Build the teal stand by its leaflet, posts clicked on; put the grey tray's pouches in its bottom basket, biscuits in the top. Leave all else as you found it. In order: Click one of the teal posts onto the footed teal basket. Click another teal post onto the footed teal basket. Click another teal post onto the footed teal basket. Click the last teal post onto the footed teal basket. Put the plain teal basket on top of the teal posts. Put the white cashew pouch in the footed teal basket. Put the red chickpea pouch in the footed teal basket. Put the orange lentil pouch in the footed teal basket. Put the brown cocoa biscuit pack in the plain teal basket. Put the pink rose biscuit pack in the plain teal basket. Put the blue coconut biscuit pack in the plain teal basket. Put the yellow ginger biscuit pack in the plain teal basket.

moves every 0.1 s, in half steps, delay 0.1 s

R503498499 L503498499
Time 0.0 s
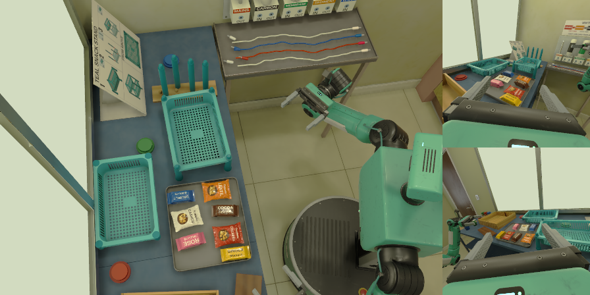C564 R571783414424508435435503576110e618866480 L544804285441507581581508558110e617882224

R503496499 L503496499
R503490499e501494498 L502490501e500492500
R502482501e501486498 L502482501e499482502
R502474501e501478498 L503472499e501474503
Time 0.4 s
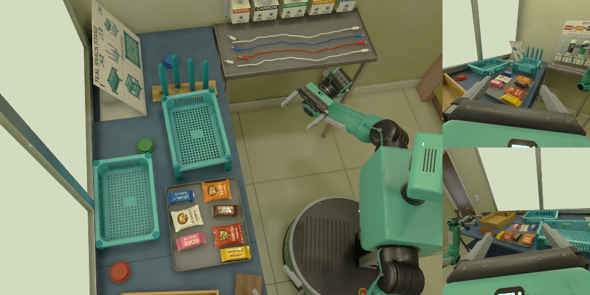C564 R571781414424508435435503576110e618864480 L544802285441507581581508558110e617880224

R503466499e501470498 L503466499e500468500
R503458499e500460500 L503458499e498460499
R503450499e496452502 L502450501e495454497
R502444501e492446504 L502444501e492448494
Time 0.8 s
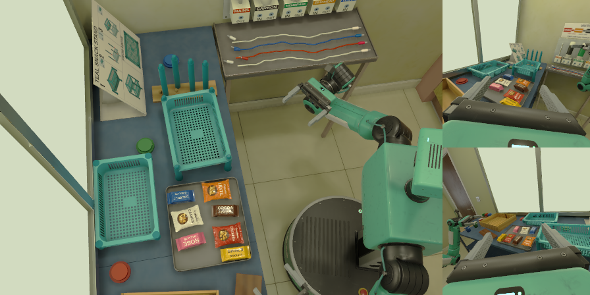C564 R571773414424508435435503576110e618856480 L544794285441507581581508558110e616872223

R502448501e496450502 L503448499e495452497
R503456499e501460498 L503456499e500458500
R503456499e501460498 L503456499e499458502
R504454501e500458500 L502454501e499456502
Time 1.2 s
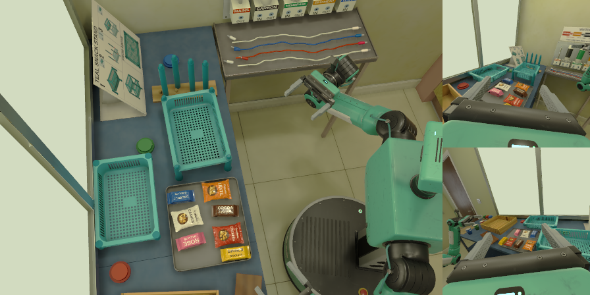C564 R571763414424508435435503576110e617845480 L544784285441507581581508558110e616862223

R503454502e500456500 L502454501e500456500
R502458501e501462498 L503458499e502458501
R502456501e499460497 L503456499e500458500
R503456499e501460498 L503456499e501458503
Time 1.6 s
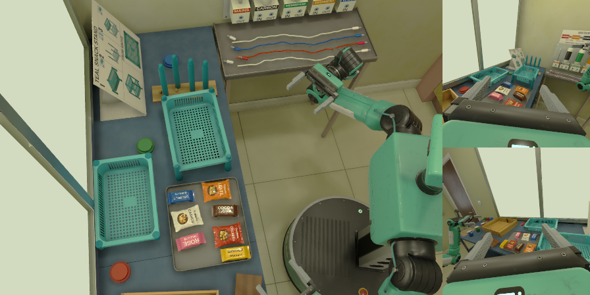C564 R571752415424508435435503576110e617836480 L544773285441507581581508558110e616853223

R503454499e501458498 L503454499e499456502
R503452499e500456500 L504452501e500454500
R503452499e498454499 L502452501e498452499
R503456499e501458498 L502456501e500456500
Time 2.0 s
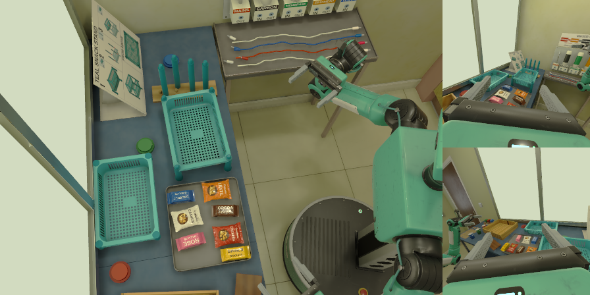C564 R571744414424508435435503576110e617827480 L544765285441508581581508558110e616843223

R503454499e500458500 L503454499e499456502
R502456501e501460498 L503456499e501458503
R503454502e501458498 L503454499e499456502
R504454501e501458498 L502454501e500456500
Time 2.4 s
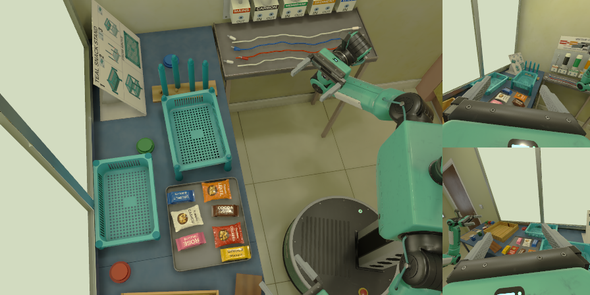C564 R571735415424508435435503576110e617818480 L544756285441507581581508558110e616834223

R503454499e499458497 L503454499e500456500
R503454499e498456499 L503452499e498454499
R503454499e500458500 L503454499e497456501
R503456499e500458500 L503456502e499458502
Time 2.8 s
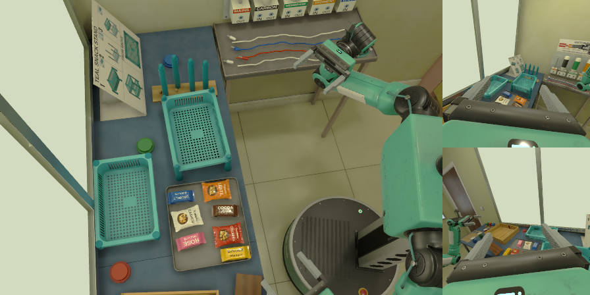C564 R571724414424508435435503576110e617808480 L544745285441507581581508558110e616824223

R502456501e501460498 L503456502e499458502
R502454501e499458497 L503454499e500456500
R503454499e499458497 L503454499e500456500
R503456499e501458498 L503456499e500456500
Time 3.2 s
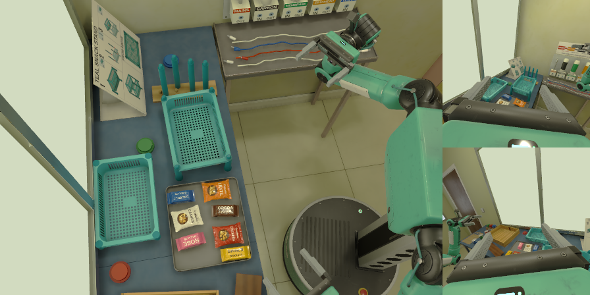C564 R571716414424508435435503576110e617799480 L544737285441507581581508558110e616815223

R504460501e504464498 L503460499e502460504
R504466501e507472493 L503466499e507466507
R503474499e505478493 L503474499e505474506
R503484499e502488497 L504482501e502484501
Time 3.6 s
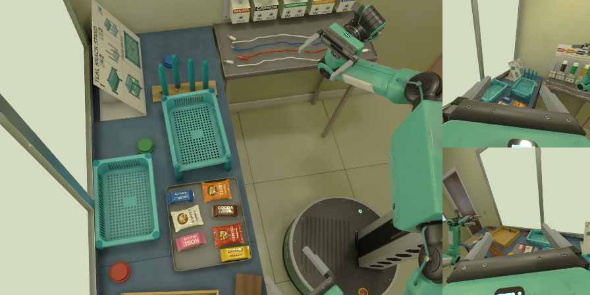C564 R571709414424508435435503576110e618792479 L544730285441507581581508558110e617808224

hold
hold
hold
B504498497
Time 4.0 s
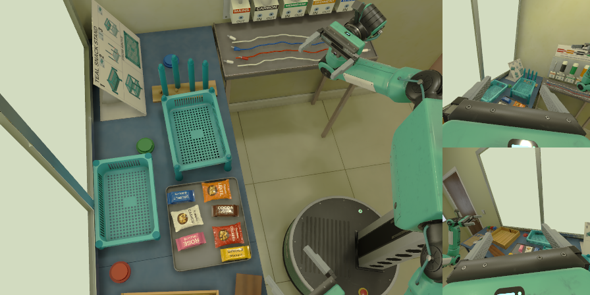C564 R571709414424508435435503576110e618792480 L544730285441507581581508558110e617807224

B515493488
B529485477
L490500510 B540479468
B542478467
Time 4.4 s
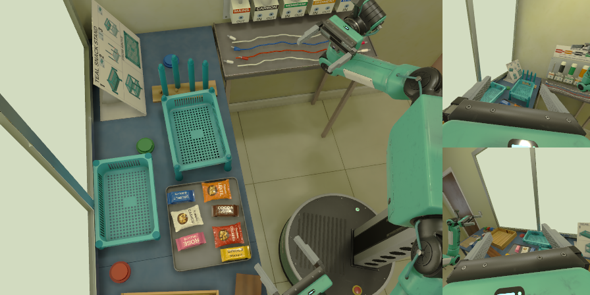C564 R566708426420508440440503580110e617792489 L532730298446507584584508553110e600807234

L497498508 B537481471
B524488481
hold
hold
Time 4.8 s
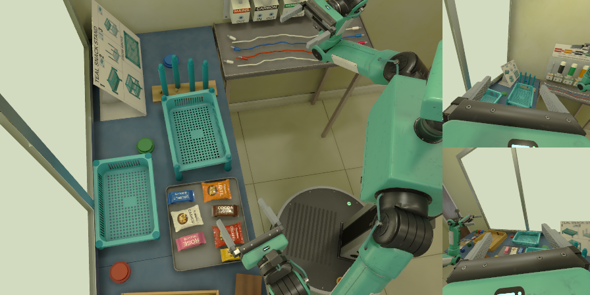C564 R559709442417508444445504583110e615791500 L517730317451508587587508548110e584807245

hold
hold
hold
hold
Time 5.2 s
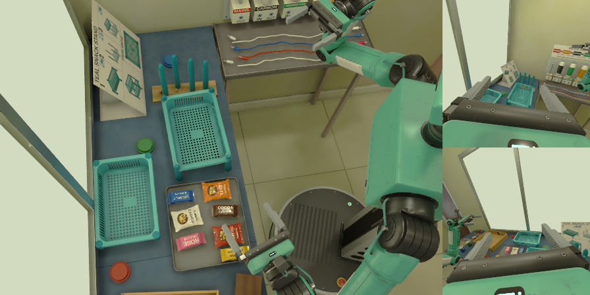C564 R560709440417508445445503583110e615792499 L518730315451508587587508548110e584807245

hold
hold
hold
hold
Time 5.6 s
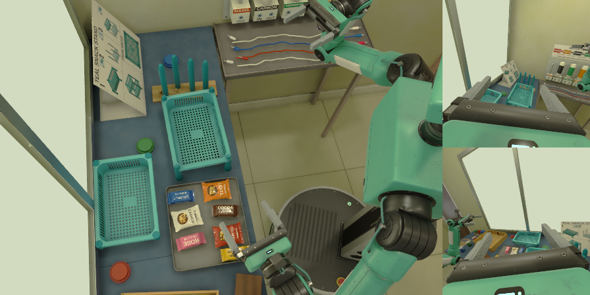C564 R561708440417508445445503583110e615791499 L519729314451507587587508548110e584807245

R490514510501500498460
R478532521503502495460
R466552532506504492460
R457566541508504488468
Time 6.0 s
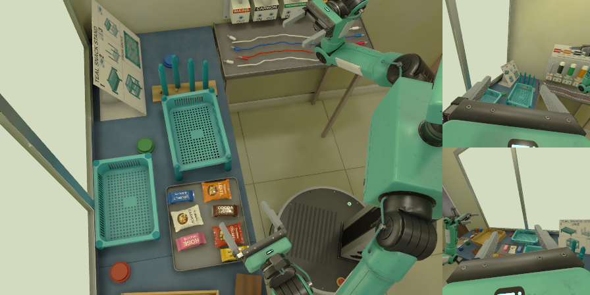C564 R556715444417512446446503584061e619796498 L519730315451507587587508548110e584807245

R451576546507504486500
R446580550507504486500
R445584552510504485500e531528487
R445584552510504485500e524522490
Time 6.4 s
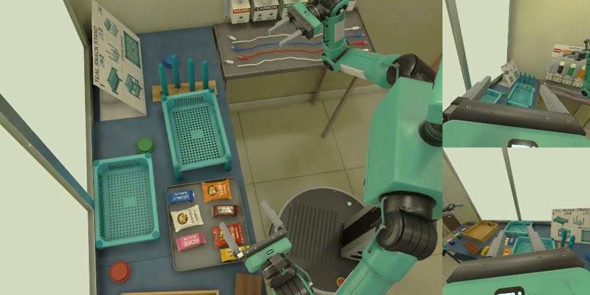C564 R545732454417524449448503585048e627803495 L519730315451507587587508548110e584807245

R446582550510506485500e522516493
R446580550509506487500
R446580550509506487500
R445582552510506485500
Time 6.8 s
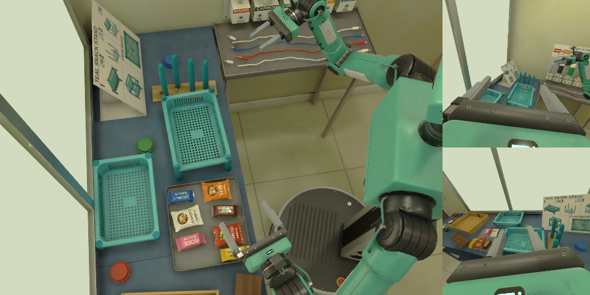C564 R533750465419535453451503587048e631806494 L519730315451507587587508548110e584807245

R448580551510504485500
R448580551509504487500e494500498
R445582552509506487500e488500496
R446580550509506484500e482496498
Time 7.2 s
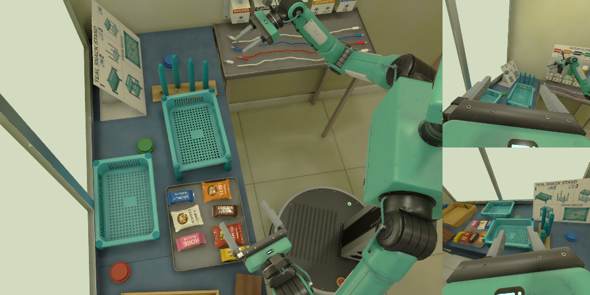C564 R519770477422548459454502589048e631806494 L519730315451507587587508548110e584807245

R446580550510506485500
R446580550509504487500
R450576548509504487500
R455568544508504488500
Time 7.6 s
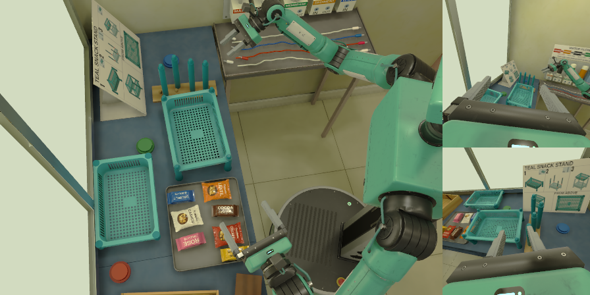C564 R508787487427558464457501590048e627804494 L519730315451507587587508548110e584807245

R465552534507504490500
R478534521505504493500e478498492
R490516510
R499504504
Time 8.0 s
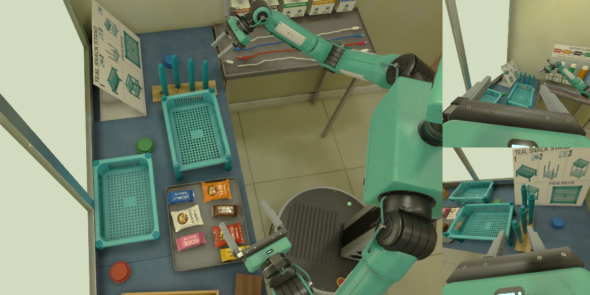C564 R503793491429562467458500591048e623803493 L519730315451507587587508548110e584807245

hold
hold
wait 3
R504496498
hold
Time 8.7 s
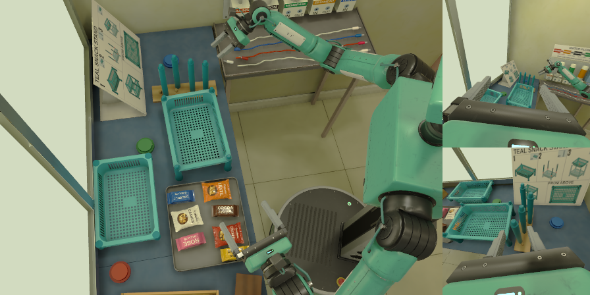C564 R504793492429562467459500591048e624803493 L519730315451507587587508548110e584807245

R503496499
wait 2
R503498499
R499506497
R493518493
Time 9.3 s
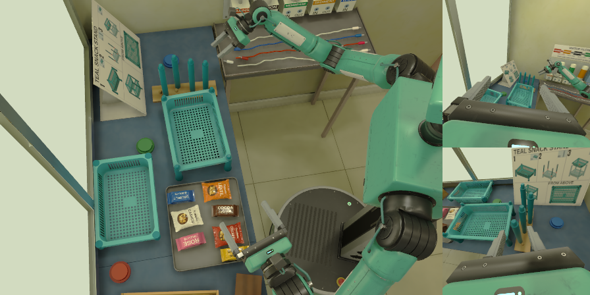C564 R503794491429562467459500591048e624803493 L519729315451507587587508548110e584807245

R485536487
R476554481
R470566477
R469568478
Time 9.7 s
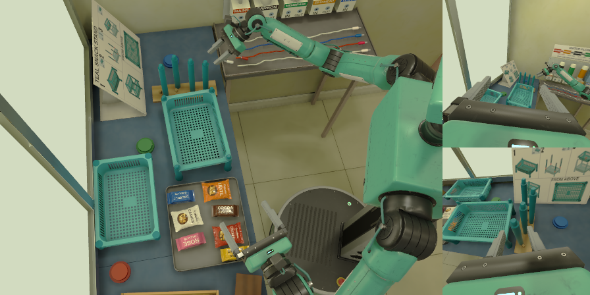C564 R499804488429562467458500591048e622806489 L519730315451507587587508548110e584807245

R472564481e483520469
R476558486e482518470
R481546489
R486536493
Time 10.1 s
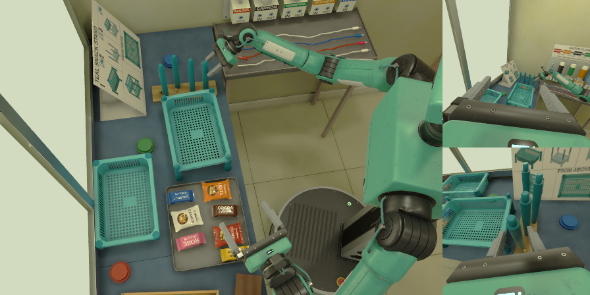C564 R493817485429562467458500591048e619810484 L519730315451507587587508548110e584807245

R492524494
hold
hold
hold
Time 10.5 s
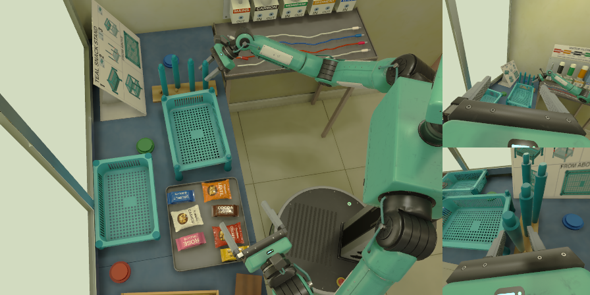C564 R491820484429562467458500591048e619810483 L519730315451507587587508548110e584807245

R503498499500500500460
R502498501500500500460
R502498501500500500463
hold
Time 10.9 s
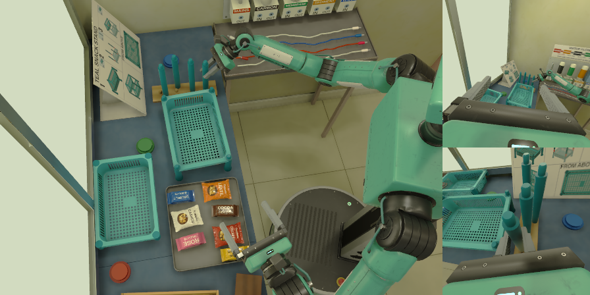C564 R491820484429562467458500591023e619810483 L519730315451507587587508548110e584807245

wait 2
R503478499
R503456499
R503436499
R504422498e479478512
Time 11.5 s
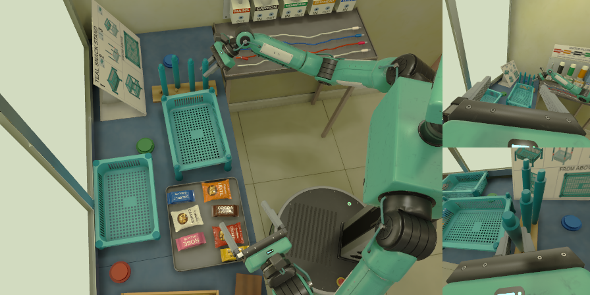C564 R491814484429562467459500591023e618808485 L519730315451507587587508548110e584807245

R503408495e474474513
R504400488500498500500e468470515
R506406463500492500500e469472510
R509418438500486500500e470478501
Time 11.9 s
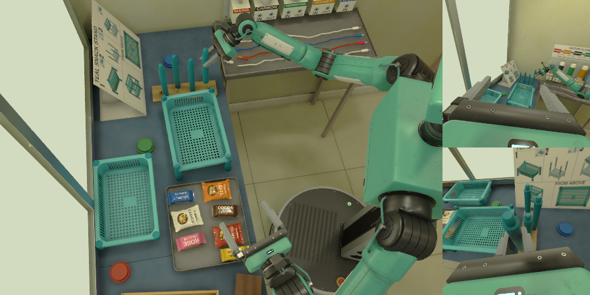C564 R492796482429562467458500591023e612802488 L519730315451507587587508548110e584807245

R513438414500482500500e472490491
R515458401500480500500e475500483
R516478392500480500500e478508475
R516488392500480500500e480510472
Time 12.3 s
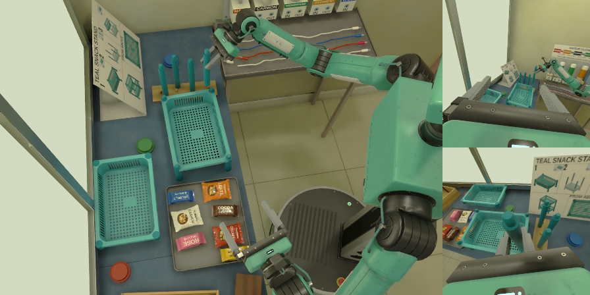C564 R494784461434562457445500584023e607802485 L519730314451507587587508548110e584807245

R518498389500478500500e483514469
R518504393500478500500e483516469
R518508393499480502500e482516466
R517508390499480502500e482514463
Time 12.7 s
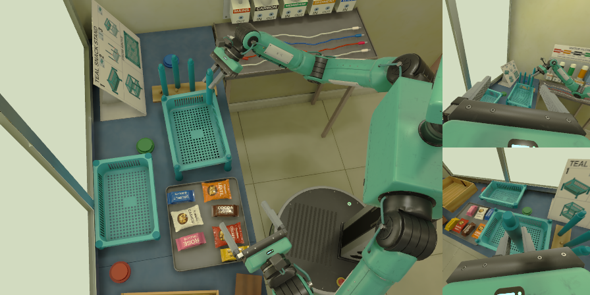C564 R497785441441562449435499576023e604805479 L519730314451507587587508548110e584807245

R517508390500480500500e478512461
R518506393500480500500e477510460
R518506400498480499500e477510460
R516504409498482499500
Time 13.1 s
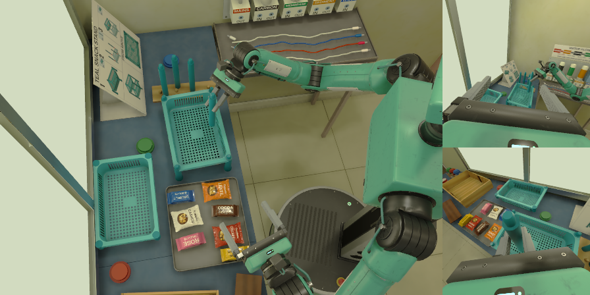C564 R500786418448562441425499566023e600807470 L519730314451507587587508548110e584807245

R514504430500486500500
R510502454500490500500
R508500478
hold
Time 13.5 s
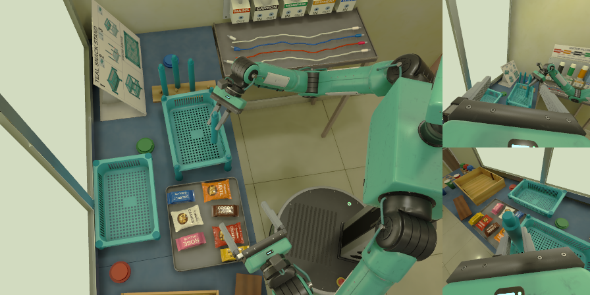C564 R502788405455562436419500558023e597808466 L519730314451507587587508548110e584807245

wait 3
R502498501
hold
hold
R502500504
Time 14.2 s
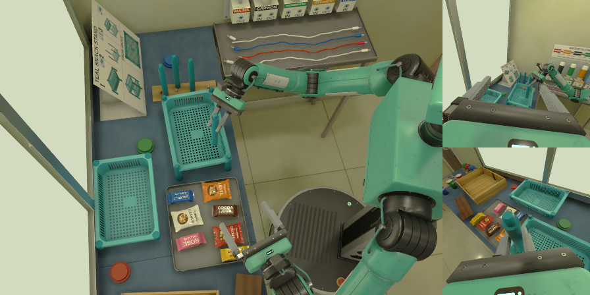C564 R502788404455562436419500558023e597808466 L519730314451507587587508548110e584807245

hold
hold
hold
R488498492
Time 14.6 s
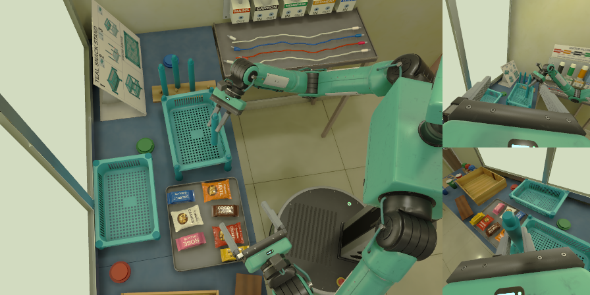C564 R502788405455562436419500558023e597808466 L519730314451507587587508548110e584807245

R472498481
R452498467499500502500
R436500459e451482454
R425500453499500502500e444476447
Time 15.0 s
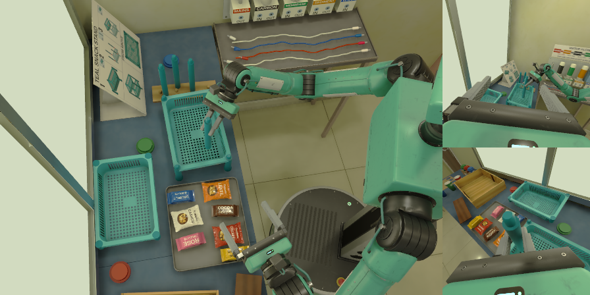C564 R492788399455562436419500558023e590805460 L519730314451507587587508548110e584807245

R420500450e443468446
R419498449e443462446
R422500451497502501500e445460445
R436504459e457466453
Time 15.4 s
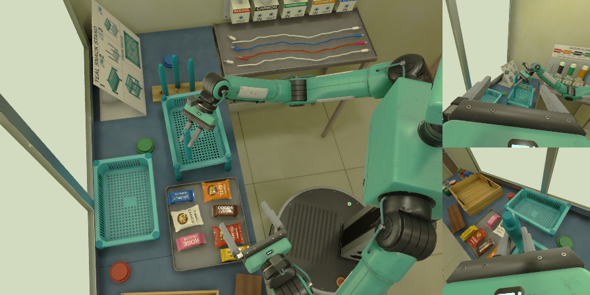C564 R473789387455561435419501558023e578798449 L519730314451507587587508548110e584807245

R451510469e470474462
R473518484
R492524497
R503526502
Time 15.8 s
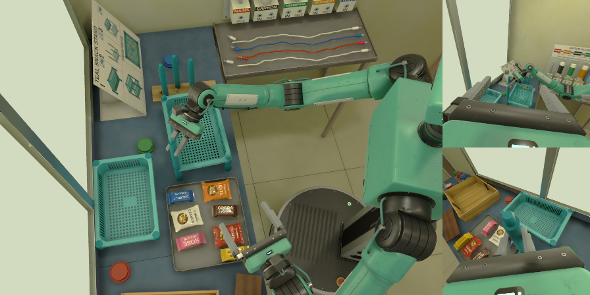C564 R467793383454561435419501558023e575795444 L519730314451507587587508548110e584807245

R503520502
R503512502
R503504499
hold
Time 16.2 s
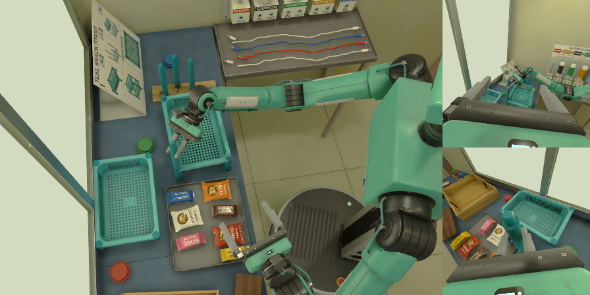C564 R468796383454561436419501558023e576796445 L519730314451507587587508548110e584807245

hold
hold
hold
R503496502
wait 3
R504510501
R504522501
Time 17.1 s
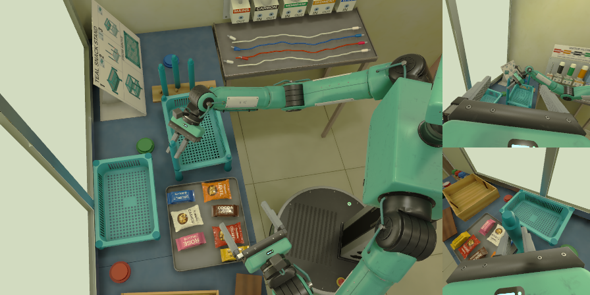C564 R468796383454561435419501558023e576797445 L519730314451507587587508548110e584807245

R503528502
R503530502
R502540501
R502550501
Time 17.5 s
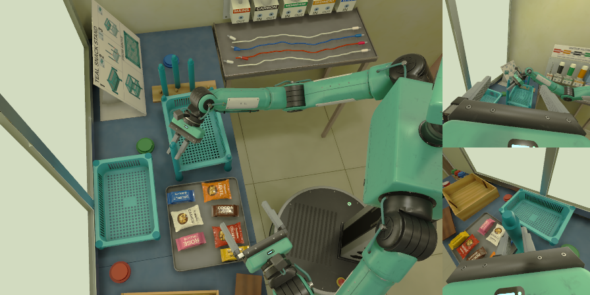C564 R468798383453560435419500559023e577798445 L519729314451507587587508548110e584807245

R502552501
R502550501503498495500
R502536501
R503520502e498502492
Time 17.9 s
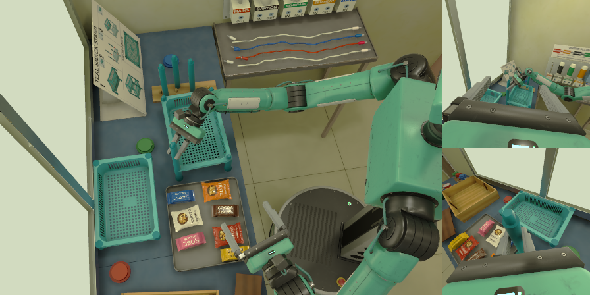C564 R468798383452558434419500559023e577798445 L519729314451507587587508548110e584807245

R503506502
R504492501
R504490501
hold
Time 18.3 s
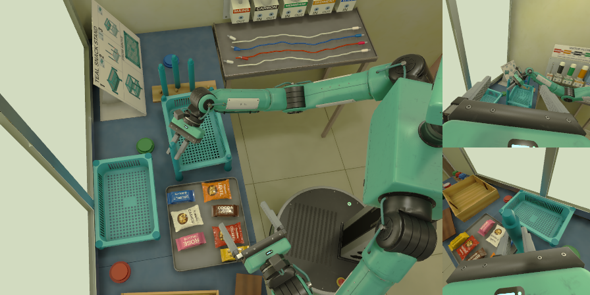C564 R467798383454559434419501558023e577798444 L518730314451507587587508548110e584807245

hold
hold
hold
hold
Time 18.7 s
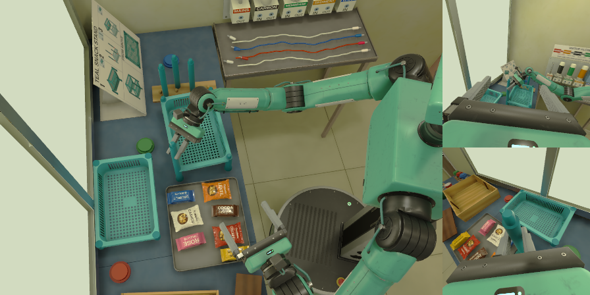C564 R468797383454559434419501558023e577798444 L519729314451507587587508548110e584807245

R502502504
R505506503506500499525
R505504503
hold
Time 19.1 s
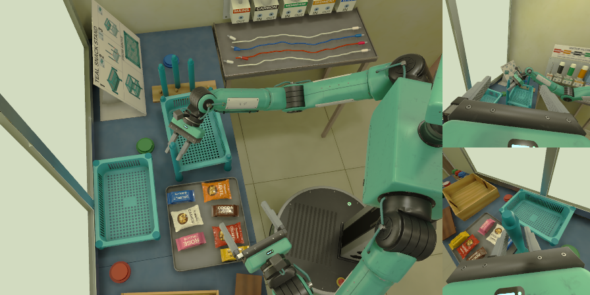C564 R468798383454561435419500558048e577798444 L519729314451507587587508548110e584807245

hold
R505498503
R513488516
R523478533500502500500
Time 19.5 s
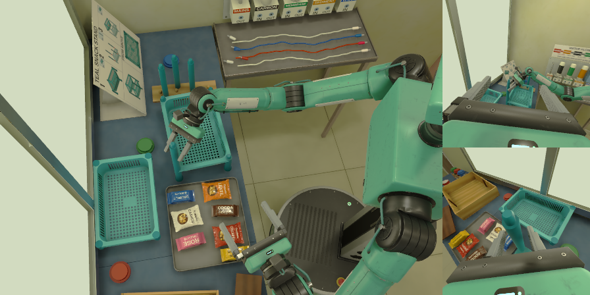C564 R469798384454561436419500558048e577798445 L519730314451507587587508548110e584807245

R532466559500508500500
R536464578500516500500
R529476585500526500500e534520543
R518490583500534500500e536524532
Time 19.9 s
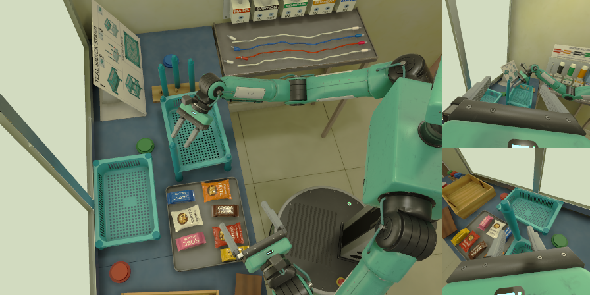C564 R475791399447562441426500567048e583801455 L519729315451507587587508548110e584807245

R512498578500538500500e533522525
R509498579500538500500e532520524
R510500580500538500500e531520522
R510500580500540500500e529518518
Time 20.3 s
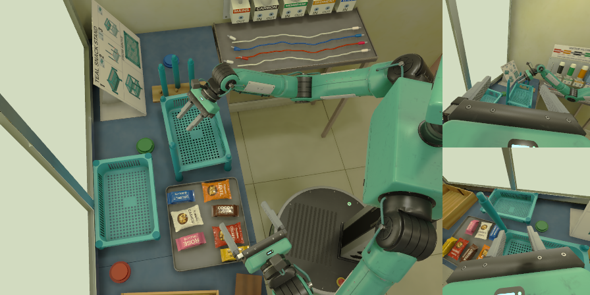C564 R476791415433562458447500585048e590805460 L519730314451507587587508548110e584807245

R511500583500540500500e527516516
R510500580500538500500e525514513
R512500581502538501500e522512510
R512500581502540501500
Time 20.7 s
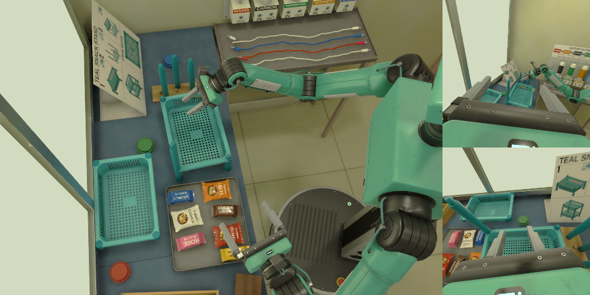C564 R478792432424561479473500596048e596808463 L519730314451507587587508548110e584807245

R515500581500540500500
R515498581500540500500e514500522
R515500581500540500500e515486545
R515498581500540500500e515476556
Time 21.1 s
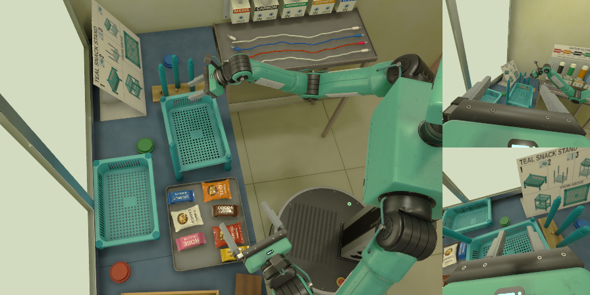C564 R481792449421561501502500600048e600809468 L519730314451507587587508548110e584807245

R515498581500538500500e513468562
R515498581502538501500e511446583
R516498579502538501500e509424596
R518500580500538500500e507416592
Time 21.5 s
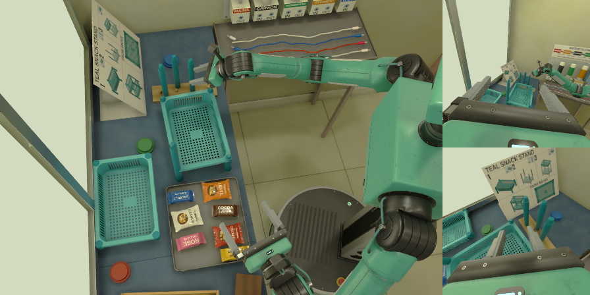C564 R484792465424561524530499596048e603798485 L519730314451507587587508548110e584807245

R517500577498538499500e503422573
R516498572500536500500e500432553
R513498552500526500500e497452532
R511500534500518500500e498470518
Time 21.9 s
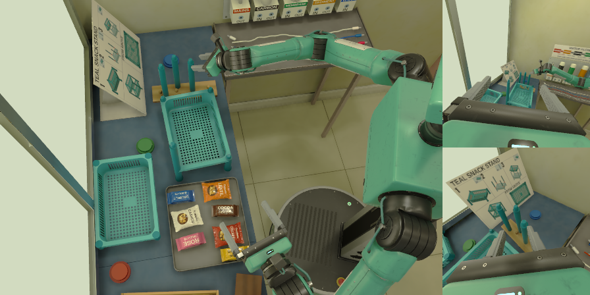C564 R487792480433561542552499585048e604784497 L519730315451507587587508548110e584807245

R508498517e497486508
Re497494501
hold
hold
